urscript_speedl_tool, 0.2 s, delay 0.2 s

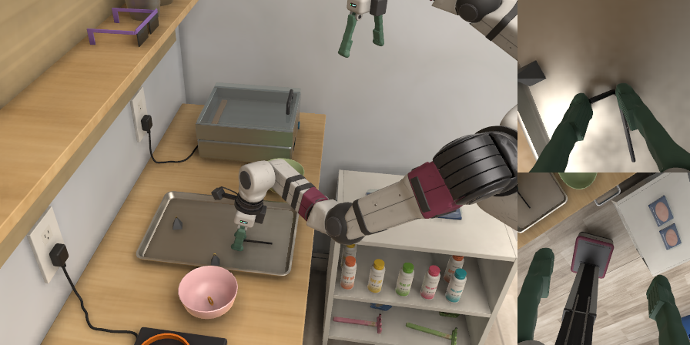R 243 462 1124, 0 100 0, 81 0 58, 100. L -53 893 914, -21 98 3, 16 0 99, 28. Camera 1798, 0 60 80, 100 0 0

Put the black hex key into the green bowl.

speedl(in_tool([0.000, 0.000, 0.000, 0.00, 0.00, 0.00]), a=5) # right
rq_move(0) # right
speedl(in_tool([0.000, 0.000, 0.000, 0.01, 0.01, 0.01]), a=5) # left
rq_move(184) # left
